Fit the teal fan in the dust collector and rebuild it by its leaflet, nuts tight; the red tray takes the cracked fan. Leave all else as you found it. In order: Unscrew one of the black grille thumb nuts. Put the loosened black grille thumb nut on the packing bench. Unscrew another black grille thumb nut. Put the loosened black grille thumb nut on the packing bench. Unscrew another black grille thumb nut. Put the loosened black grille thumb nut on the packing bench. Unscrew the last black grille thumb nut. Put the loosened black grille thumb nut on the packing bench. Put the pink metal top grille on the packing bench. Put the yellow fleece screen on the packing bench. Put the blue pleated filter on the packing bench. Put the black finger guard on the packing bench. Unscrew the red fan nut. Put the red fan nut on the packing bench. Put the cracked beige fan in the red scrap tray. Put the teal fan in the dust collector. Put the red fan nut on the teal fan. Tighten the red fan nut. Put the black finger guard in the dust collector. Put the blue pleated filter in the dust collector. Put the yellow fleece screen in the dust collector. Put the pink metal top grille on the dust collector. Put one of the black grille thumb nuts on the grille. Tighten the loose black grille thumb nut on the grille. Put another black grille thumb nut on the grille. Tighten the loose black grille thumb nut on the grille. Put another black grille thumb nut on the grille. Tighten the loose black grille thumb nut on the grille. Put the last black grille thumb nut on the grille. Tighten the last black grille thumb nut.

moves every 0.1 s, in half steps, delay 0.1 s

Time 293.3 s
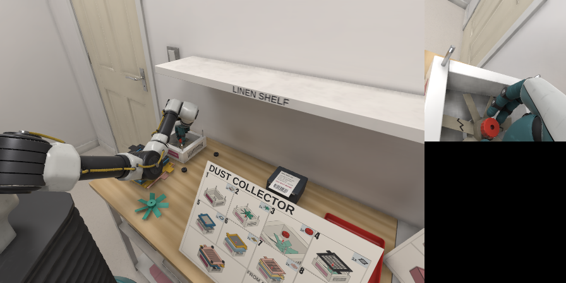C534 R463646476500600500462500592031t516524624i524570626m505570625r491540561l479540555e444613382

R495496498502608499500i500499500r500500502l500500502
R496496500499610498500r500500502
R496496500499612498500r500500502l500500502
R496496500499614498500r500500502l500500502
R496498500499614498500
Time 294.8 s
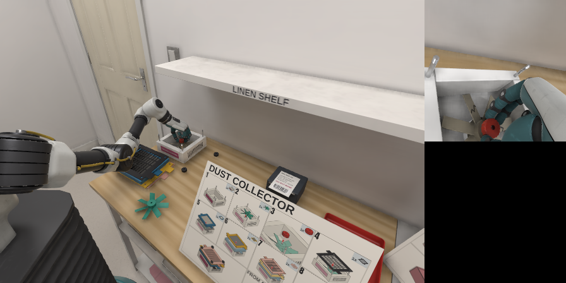C534 R462646476500600500596500529020t516530624i524565626m507566625r490541566l478539559e419612392

R498496496500390500500t501520492m499490496r500500497
R498496496500388500500t501522491i498486495r500500497l500500498
R499496498501386502500t501522492m500490496l500500498
R501496497501386502500r500500497l500500498
R501496497501390502500l501501498
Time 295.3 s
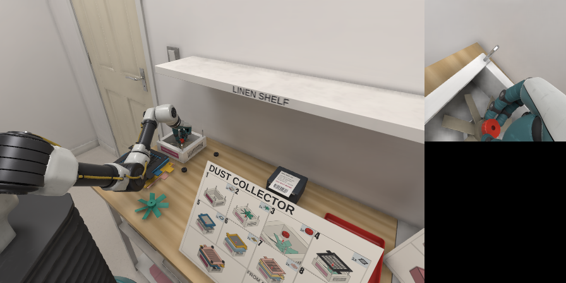C534 R462646476501600499532500595017t516531623i524563626m505564625r490540561l479540555e433621380

R502496499501392502500
R500494500501404502500r500501497l500501498
R500494500501420502500
R500496500499432503500
R500496500499442503500t500514496i499492498m500494498
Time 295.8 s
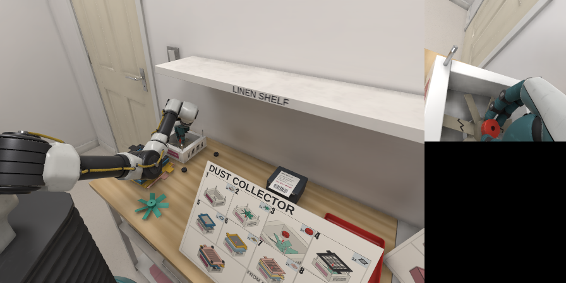C534 R463646476501600500448500585017t516531624i524563625m506563625r490541558l479541552e445609385

R499494498501464502500t499504499i500498499m500499499r500500501
R499494498500486500500t499499500i500501500m500502500l500500501
R498496496t499497500i500504500m500504500
Rt499495500i499506500m500506500r500500501
Rt498494500i499506500r500499504l500500502
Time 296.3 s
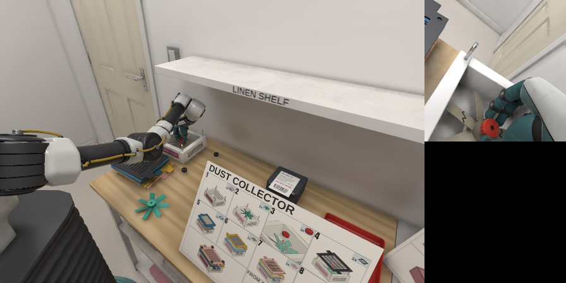C534 R463646476500600500426500567021t517529624i524565626m506565624r490541558l478541553e445598392

Rt498496500m500503501r500499504l500500503
Ri500501500r500499504l501498505
R498494496500518500500m501500501r499501503
R498494496500540500500r499501503
R496496495500556500500r500500502l500500502
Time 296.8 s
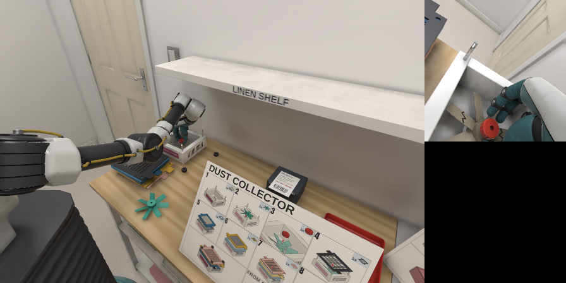C534 R463646476500600500429500571032t515523624i524570626m506570625r490540563l479539558e446600391

R496494495500564500500r500500502
R494496496500578500500
R495498498500592500500
R495498498500604500500
R496496500502610499500
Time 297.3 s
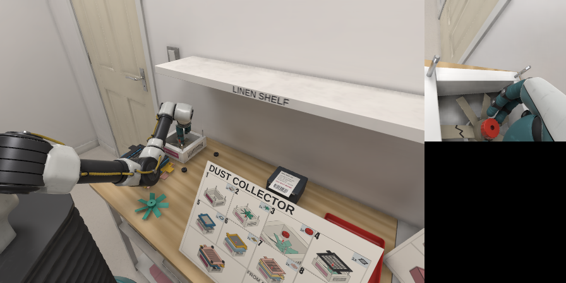C534 R463646476500600499485501599032t515523624i524570626m507570626r490540566l479539560e442617380

R496496500501612497500
R496498500499614498500
R496496500497614499500
R496496500497614499500t500503501i500496500m500496500
R496496502499604498500t500504501i500494500m500494500
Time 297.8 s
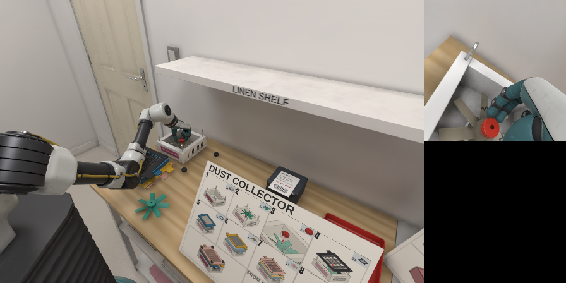C534 R462646476499600500574501567032t515523624i524570626m507570626r490540566l479539560e424620384

R496496502499592498500t500505500i500494500
R497494499497576499500t500506500i500495500m500499500
R497494497497548499500t500505498i500498499m499497498
R496496495499514498500t501512497i499495498m499493497r500500498l500500498
R496496495500470500500t502520493i498490496m499488495r500500497l501500497
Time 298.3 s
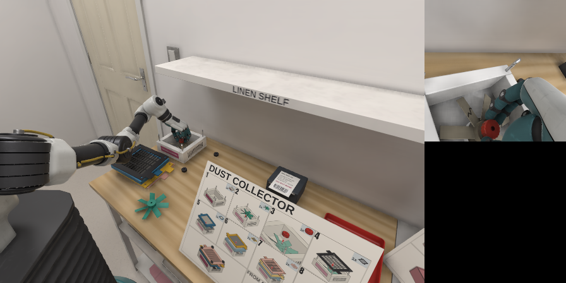C534 R462646477499600500600501500021t515529625i524564626m507566626r490540566l479539560e417604398

R498494494500436500500t502522492i498488496m500487495
R498494494500416500500t501522492i498487496m500486495r500500497l501501497
R500496494500402500500r500500497
R500496496500390500500l500500498
R500496496500384500500r500500497l500500498
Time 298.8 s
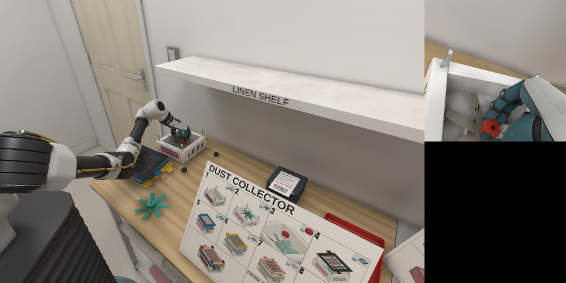C534 R462646476499600500586501551017t517532624i524563625m507565625r490540562l479540556e421617388

R500496496502384499500
R500496496502386499500t499522492r500501497l500501498
R501496497500386500500
R501494497500390500500
R501494497501396502500r500501498l500501498
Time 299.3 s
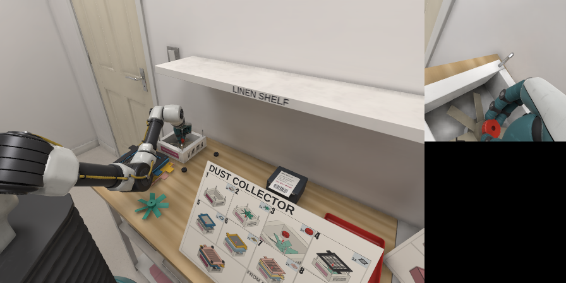C534 R462646476500600500514500599017t516532624i524563625m507565625r490541558l479540553e438619379

R502496499503412501500
R502496499503424501500t499521492i498490497m499488495
R502494499501432502500t499519493i499491497m499489495r500501499
R502494499501450502500t499509498i499496499m500495499
Rt500499500i500501500m501500500r500500501
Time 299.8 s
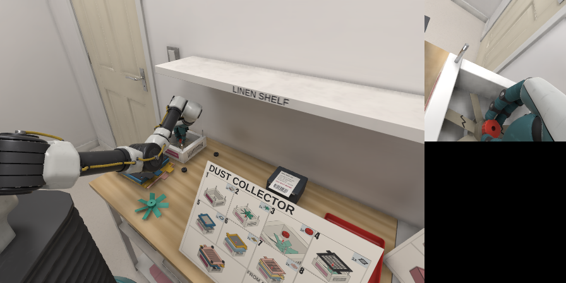C534 R462646476500600499435501576017t516531624i524563625m506564625r490542556l478541551e446603389

R499496498502510499500t500498500i500503500m501503500r500499501
R499496498502540499500t500496500i500504500m500505500
R498496496502558499500t499495500i500505500m500506500r500499502l500500502
R497494497500570500500t499495500i499505500m500504500r500499504l500499503
R495496498500584500500t499497500i500503500m500501500l501498506
